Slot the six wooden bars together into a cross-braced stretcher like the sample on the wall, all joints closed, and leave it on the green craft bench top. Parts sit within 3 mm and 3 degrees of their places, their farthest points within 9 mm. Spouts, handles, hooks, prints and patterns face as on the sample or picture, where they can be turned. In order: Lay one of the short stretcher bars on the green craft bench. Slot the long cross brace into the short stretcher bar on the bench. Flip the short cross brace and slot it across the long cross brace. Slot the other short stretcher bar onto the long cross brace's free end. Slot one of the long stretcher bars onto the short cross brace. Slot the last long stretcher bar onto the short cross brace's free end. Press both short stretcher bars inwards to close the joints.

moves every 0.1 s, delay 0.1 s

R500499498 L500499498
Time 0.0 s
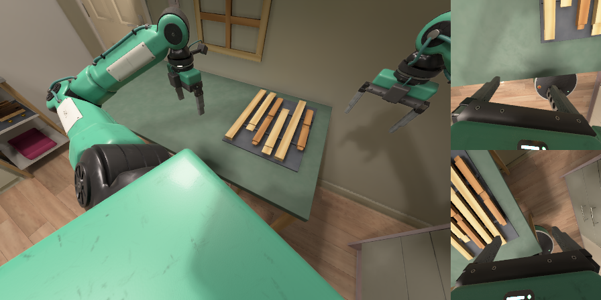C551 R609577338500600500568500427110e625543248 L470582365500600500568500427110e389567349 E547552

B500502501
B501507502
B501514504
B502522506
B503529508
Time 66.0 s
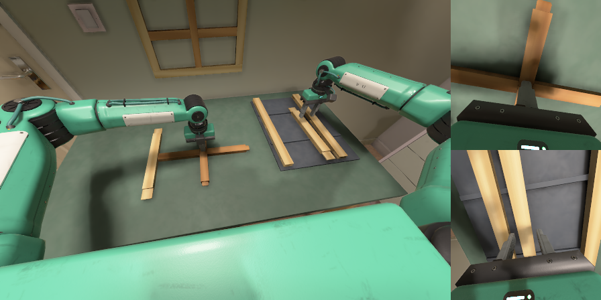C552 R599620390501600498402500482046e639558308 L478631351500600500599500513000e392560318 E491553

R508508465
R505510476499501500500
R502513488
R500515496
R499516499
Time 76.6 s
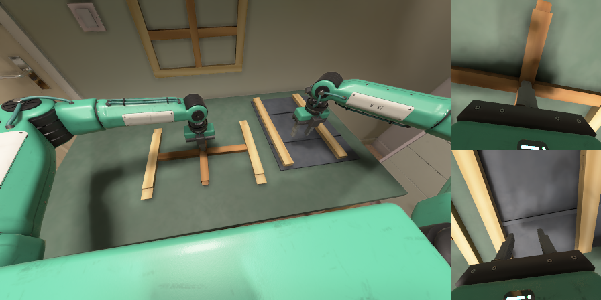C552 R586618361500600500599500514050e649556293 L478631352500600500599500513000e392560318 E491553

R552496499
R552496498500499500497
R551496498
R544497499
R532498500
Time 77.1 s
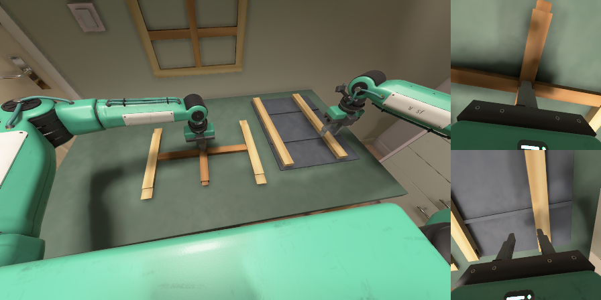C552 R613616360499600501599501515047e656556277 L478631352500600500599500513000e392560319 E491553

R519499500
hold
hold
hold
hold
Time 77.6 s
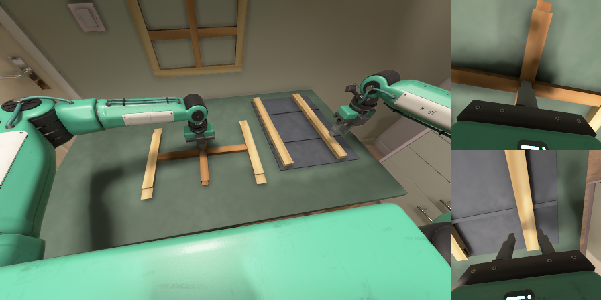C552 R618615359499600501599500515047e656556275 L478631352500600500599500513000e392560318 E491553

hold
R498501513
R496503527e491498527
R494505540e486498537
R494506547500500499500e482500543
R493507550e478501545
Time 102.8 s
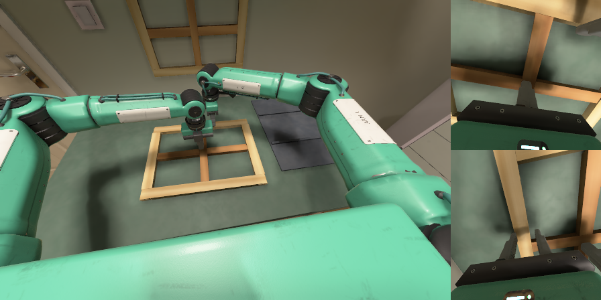C552 R491623384499600500513501401032e575561343 L475625349500600500599500513000e388557315 E491553

R542502476499500500492 L457489491e464491477
R542502476 L451495490e461497472
R542502476500501499493 L450500488e461501469
R542502477 L450502488500501500500e463501467
R542502477499500500493 L450502488e466500466
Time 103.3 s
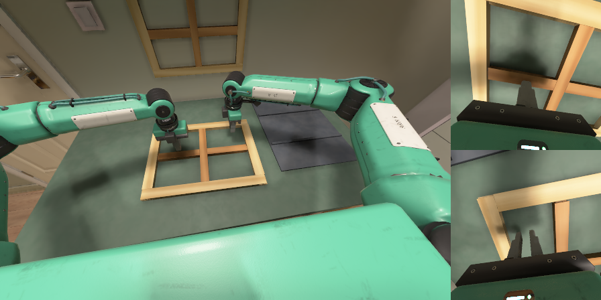C552 R513624372500600501512501401017e600561336 L449623345501600500599499512000e368555299 E491553

R543501477 L450502488e467500464
R542501477499500500491 L450502488e470501463
R541502478 L451503487e473501463
R537503479 L453504488e478501466
R527509485 L465509491
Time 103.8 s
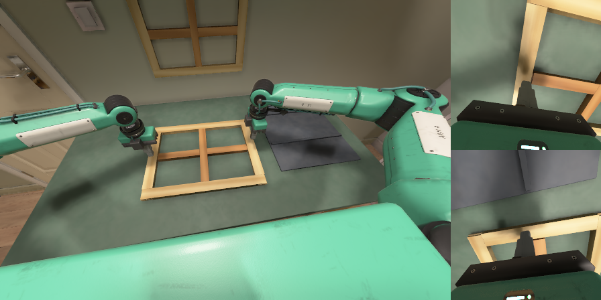C552 R533625361499600500513500401000e618561327 L425625340501600500599499512000e354555283 E491553

R516517491 L478516495
R507521496 L490521498
R502519499 L497520499
R497511499 L503512499
R494503498 L506504500
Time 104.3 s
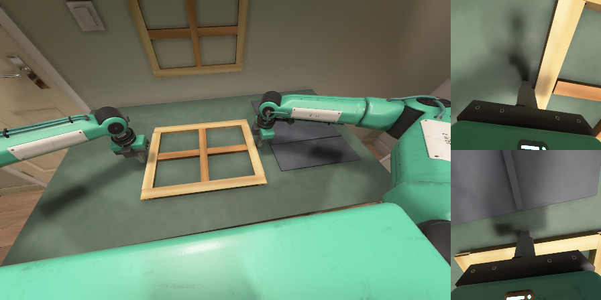C552 R539634358500600499513499401000e624565322 L417634339501600500599500512000e349559276 E491553

R492499498 L509500501
R490499498 L511499501
R489500498 L511499500
R489500498 L510500500
R488500497 L512500500501501499500
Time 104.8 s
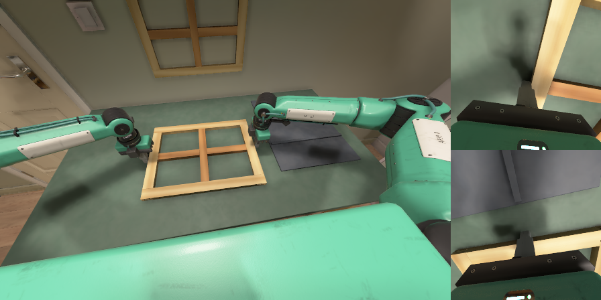C552 R536634358501600500512499401000e621565324 L420634339499600500599501512000e351559279 E491553

R486500497 L514500501
R485500497
hold
hold
R495500498500499504500 L505499500
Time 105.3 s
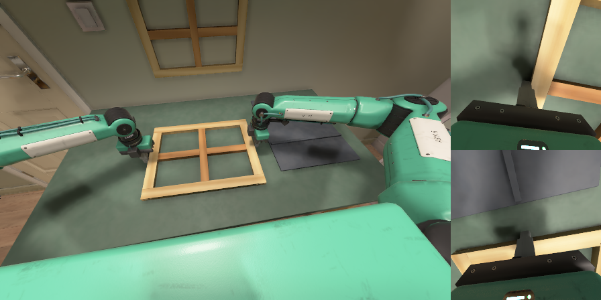C552 R536634358503600500512499401000e620565325 L420634339496600500599504512000e352559280 E491553

R503498500500499504510 L497496498501501496510
R508485501500500503506e510490494 L493482498501500497506e495492489
R510469501500500502524 L492467497500500498526e493485489
R507459500 L495459498
R503459499500500500540 L498459498500500499540
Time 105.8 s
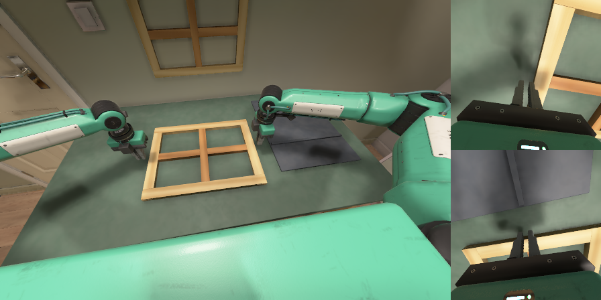C552 R539624359499600500512500401026e625560322 L417623339500600500599500511026e349555275 E491553

R501462499 L499462500
R500465500500500500523 L500466500500500500523
R501470499 L501470499
R501474499 L501474499e502488502
R500485499 L500485499
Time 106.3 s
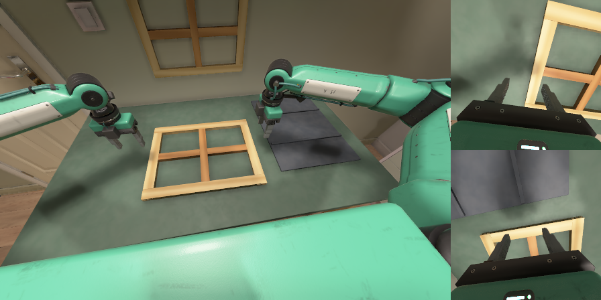C552 R539606358499600500512500401070e625553321 L417605339500600500599500511070e348548273 E491553

R500494500
L500500499
hold
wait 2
R500499498
R500499497
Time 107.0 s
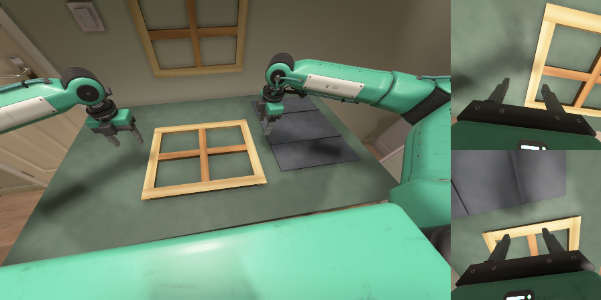C552 R539605359500600500512500401070e625553322 L417604339500600500599500511070e348548273 E491553

hold
hold
hold
hold
hold
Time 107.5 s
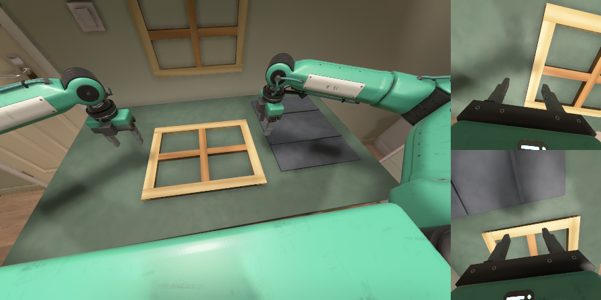C552 R539605358500600500512500401070e625552321 L417604339500600500599500511070e348548273 E491553

hold
hold
hold
hold
hold
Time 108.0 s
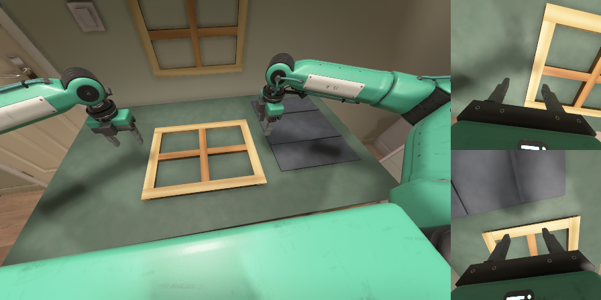C552 R539605358500600500512500401070e625552321 L417604339500600500599500511070e348548273 E491553

done
